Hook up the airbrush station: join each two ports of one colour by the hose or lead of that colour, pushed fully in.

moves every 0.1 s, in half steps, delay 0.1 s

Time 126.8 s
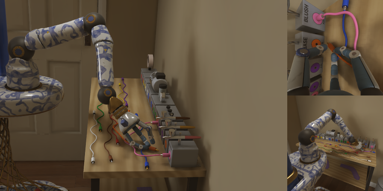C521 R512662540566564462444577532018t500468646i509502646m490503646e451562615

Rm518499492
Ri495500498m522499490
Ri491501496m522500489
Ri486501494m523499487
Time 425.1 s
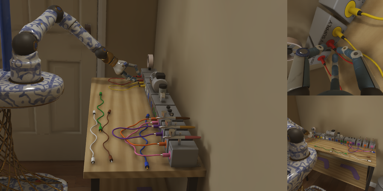C521 R499654731579561509439579493024t500468646i511507647m488507647e382566713

R498496498
hold
hold
hold
R491478486500498500500
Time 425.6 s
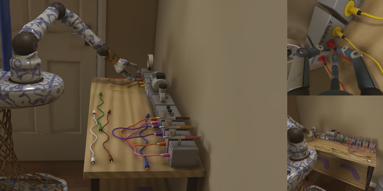C521 R499654731576564508436577494024t500468646i511507647m488507647e386561710

R484460468500496502500
R491464437499490504500
R503480409501482504500
R511492394501476506500e592444424
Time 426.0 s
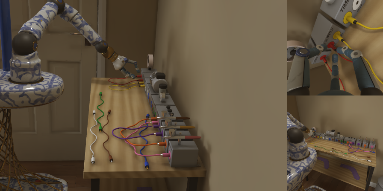C521 R497648724575565510435576491024t500468646i511507647m488507647e387552705

R513498392499474506500e599454411
R515498393499474506500e594466406
R517500393498476508500e586476406
R515500391498476508500e576484406
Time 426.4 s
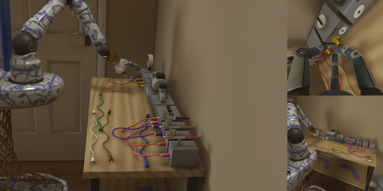C521 R500647702570568522436573479024t500468646i511507647m488507647e405538684

R515500391498474508500e567492406
R517500391498474508500e559500408
R518500389499474506500
R515502391499476506500
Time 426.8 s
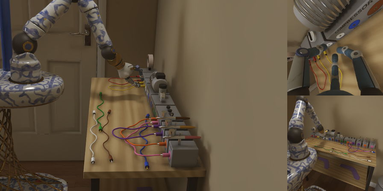C521 R504647680561572533437570465024t500468646i511507647m488507647e419533661

R513502392497476505500
R515502391497476505500
R515504391497476505500
R515504391497474505500
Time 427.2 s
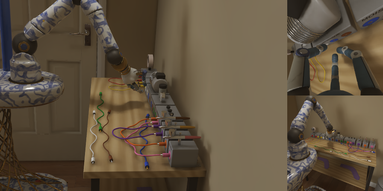C521 R507646657552575541442567453024t500468646i511507647m488507647e426534644

R517502393497474505500
R519504394495476505500
R517506393495478505500
R514510397495478503500
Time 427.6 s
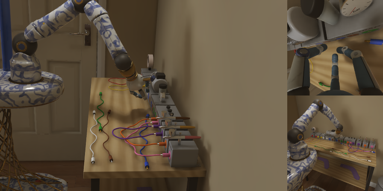C521 R511647634540578548449563441024t500468646i511507647m488507647e433542632

R511514400495478503500
R509514420498484502500
R508512444498490500500
R504508470
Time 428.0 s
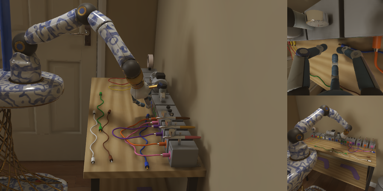C521 R513649614530581551458559431024t500468646i511507647m488507647e439553620

hold
R500502498500500500500
hold
R498502498
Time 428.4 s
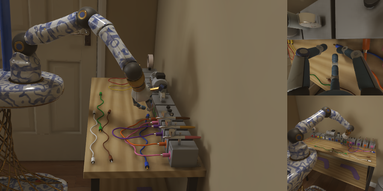C521 R514650610529581551459559430024t500468646i511507647m488507647e440556618

hold
hold
R500502498
hold
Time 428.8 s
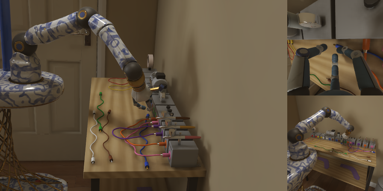C521 R514650610529581551459559430024t500468646i511507647m488507647e440556618

hold
hold
Rt500517500
hold
hold
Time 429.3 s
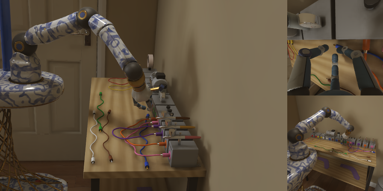C521 R514650610529581551459559430018t500477647i511507647m488507647e440556618

hold
hold
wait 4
R502518511509508496500
R506532522516516491500
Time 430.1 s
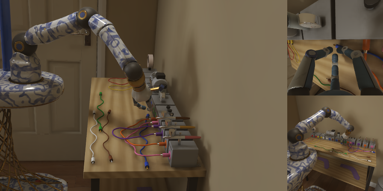C521 R514650610530581551459559430012t500485646i511507647m488507647e440556618

R506540518517520487500
R504538509515518489500
R502532502510510494500
R502524500
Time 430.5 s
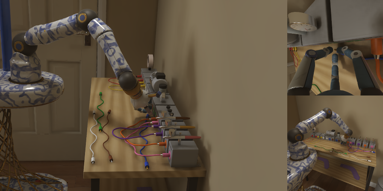C521 R516658614543572555456570444012t500485646i511507647m488507647e441560614

R500514498
Ri500502500m501500499
Ri500504500m502500499
Ri499507501
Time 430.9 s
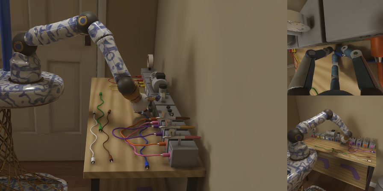C521 R516660614543571556456571445012t500485646i512505646m488506647e441561614

Ri499508501m503501499
R500504498i498510501
R498506500i497510501m504501499
R488506508500496498500
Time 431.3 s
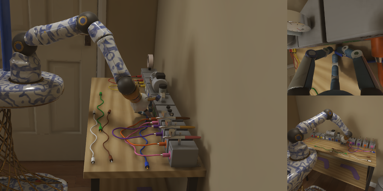C521 R516660614544571556456571445013t500485646i513507647m488507646e441561614

R476504517502492498500
R471504522502490500500i498499499m499499500
R470506524502490500500i496498499m498498500
R472506525502490500500i495497498m498497500
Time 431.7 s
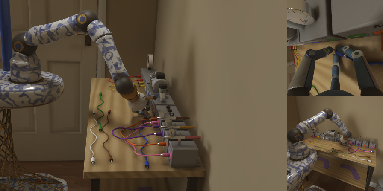C521 R512660618541570558460571443013t500485646i513507647m488507646e440558614

R474504525502490500500i494499499m499498501
R474504527502490498500i495502500e505492536
R476502526502490498500i497504500m503501500
R478502524502490500500
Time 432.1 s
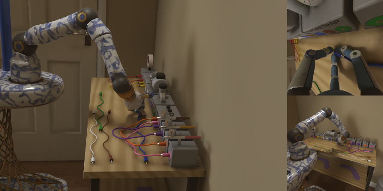C521 R507660624538569561464572441011t500485646i509504646m486505648e440557616

R480502524502490500500
R486504515502494500500
hold
hold
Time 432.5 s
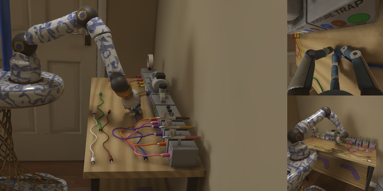C521 R503660628535568564468573440012t500485646i510505646m487506648e440555618

Ri503504501m503501498
R499502496502498500500i505505502m504501497
R494490478504494499500i506507502m505502496
R488476461505488497500i503507501
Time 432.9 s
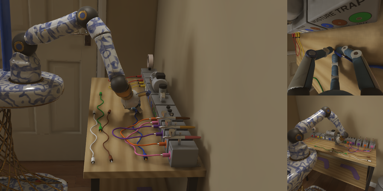C521 R503660629534568565468573440013t500485646i513506647m489507646e440556618

R485476454507486497500i500504500m501501499
R486484458507488497500i497498499m498499502
R493494474i497495499m497499503
R496498489
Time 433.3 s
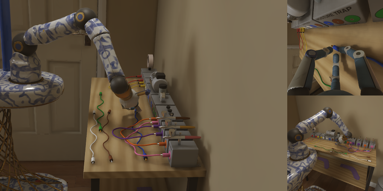C521 R500655621530565570475576440015t500485646i515512647m491508644e439557612

hold
Ri499499500
R498502498500498500500t500489500
Rt500483500
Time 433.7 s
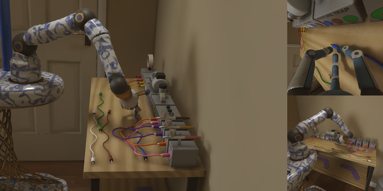C521 R500655619529564571475576440013t500484646i512507647m489507647e439557611

hold
hold
hold
hold
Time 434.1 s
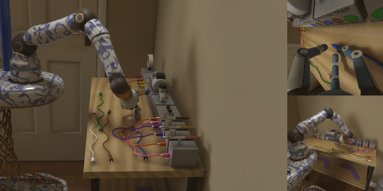C521 R500655620529565571476576440024t500468646i512507647m489507647e439557611

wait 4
R504506489500486500500
R506512481500472500500
R507518477502466500500
R506518481502466500500
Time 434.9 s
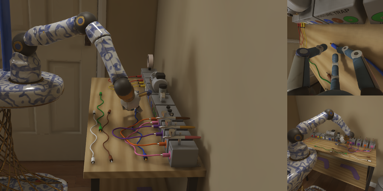C521 R500656618521565573482576438024t500468646i512507647m489507647e440562609

R505520485500466500500
R504524493500470498500
R505524507500482498500
R506518520
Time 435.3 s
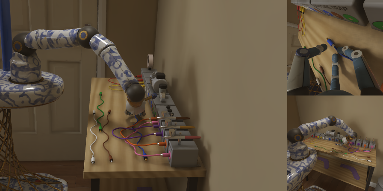C521 R501660615502565576498576436024t500468646i512507647m489507647e444576605

R507510524
R506506520500500500500m499500500
R504506511i501502501
Ri503504502m498503501
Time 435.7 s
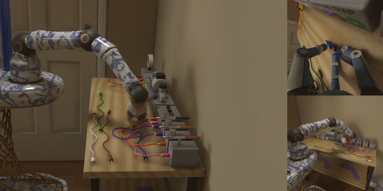C521 R502662620500565576500576435022t500468646i511505646m489506646e445578607

Ri504506503m497504502
Ri506508503m497506502
Ri507509504m497507503
R502502500502494500500
R505500503500490500500
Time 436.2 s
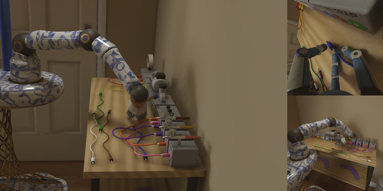C521 R503662621499564576500576436023t500468646i511507646m489507647e445578608

R505506503500490500500
R503510503500490500500
R502512500
hold
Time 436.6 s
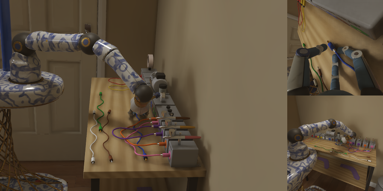C521 R503661621493565576506576436026t500468646i512508647m486508648e445582607

Ri500498499m503499498
Rm505498497
Rm506499496
Ri501501501m505501498
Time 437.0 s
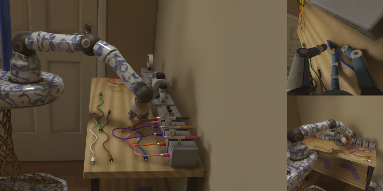C521 R504662621493565576506576436021t500468646i511504645m490505645e445583607

Ri501504502m502503500
Ri502507504m499505503
Ri503509504m497506504
Ri489501500m509497500
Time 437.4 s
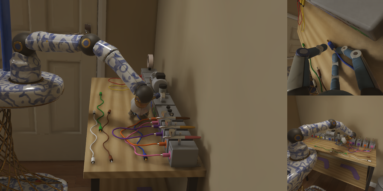C521 R504662621493564576506576436021t500468646i511505646m491506646e445583607

Ri485499497m511495499
Ri485499496m512494497
Rm516492492
Ri486501495m517492488
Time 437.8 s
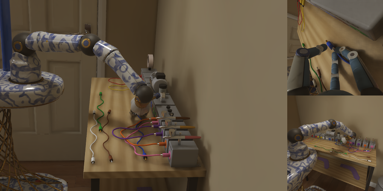C521 R504662621493565576506576436017t500468646i509502649m493503648e445583607

Rm509497493
Ri485501496m505499495
Ri486501496m504500496
Ri487500496
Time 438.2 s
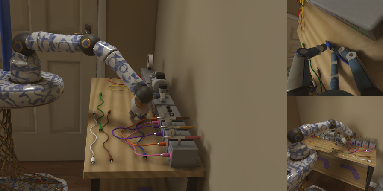C521 R504662622493564576506576436016t500468646i505501648m490502647e445583607

Ri488500496m507500497
Ri488499496
Ri487499496
hold
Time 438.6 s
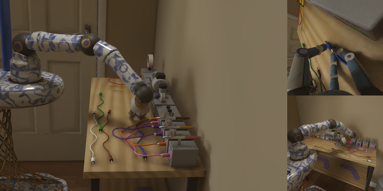C521 R504662621494564576505576436016t500468646i502501649m487502648e445583607

Ri487499495
Ri487499495
Ri487499495
Ri487499495
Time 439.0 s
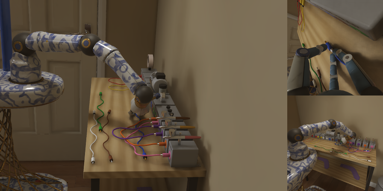C521 R504662621494564576505576436016t500468646i500501649m485501648e445583607

Ri487499494
Ri487499494
Ri486499494
R499500494
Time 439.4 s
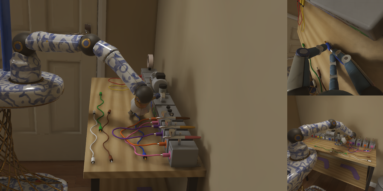C521 R504662621494564576505576436017t500468646i499500649m484501649e445583607

R501496476i486499494
R503488458i486499494
R506478446
R504472446
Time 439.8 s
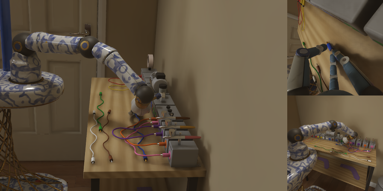C521 R504660616493564576505576436020t500468646i497502650m482503649e445585605

R503472458
R502480472
R501490484
hold
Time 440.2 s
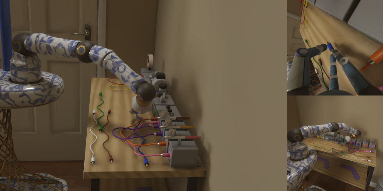C521 R505655608493565576506576436021t500468646i496502650m482503649e443589599

hold
R495488522502506500500
R490476547504512501500
R483476568504522501500
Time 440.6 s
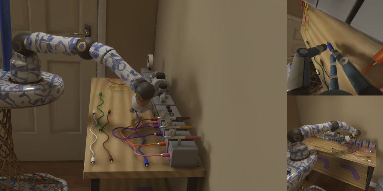C521 R504653611496564577503577436021t500468646i496502650m482503649e443586600

R479488577504532499500
R476494585504536499500
R474498584504536501500
R476500585502536502500
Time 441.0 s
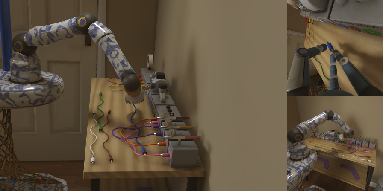C521 R501650629515561578489579440021t500468646i496502650m482503649e441562612

R475502587502538502500
R475502587502538500500
R476502583502536500500
R476502585502536500500
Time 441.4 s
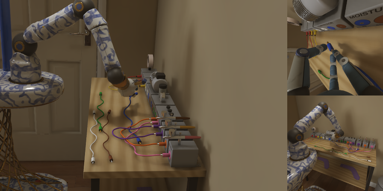C521 R498649647537560571473580447021t500468646i496502650m482503649e435546622

R475500587502536498500
R475500587502536498500e478470581
R476500585500538500500
R478502585500538500500e478486610
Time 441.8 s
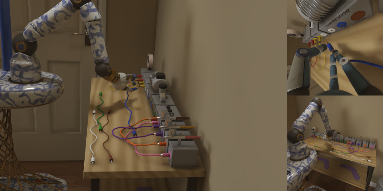C521 R494649666556558559460581458021t500468646i496502650m482503649e430538633

R478502583500538498500e472496639
R480502582500538498500e457506661
R482500584501538496500e437514669
R484496583501538494500e420520663
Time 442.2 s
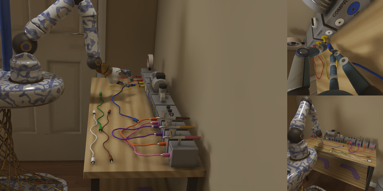C521 R490649685570558542450582471021t500468646i496502650m482503649e423535657

R485488579502538490500e404526651
R489472561503536484500e396528631
R494454536505534478500e395530608
R505442495506528473500e408532587
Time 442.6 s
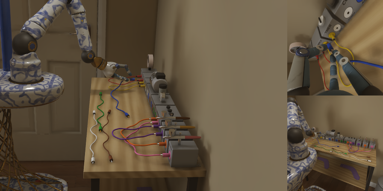C521 R487645700583551523451586486021t500468646i496502650m482503649e405537684

R513434460506520471500e428536570
R521438429505510477500e465524539
R525450411503504484500
R529478402502502490500
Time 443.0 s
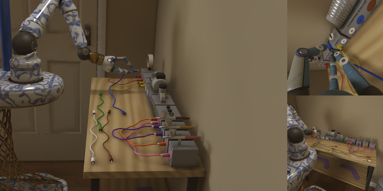C521 R489632690592536515464593495021t500468646i496502650m482503649e391538694

R530508400
R526540407499500506500
R521564421497500516500
R512580437495500525500
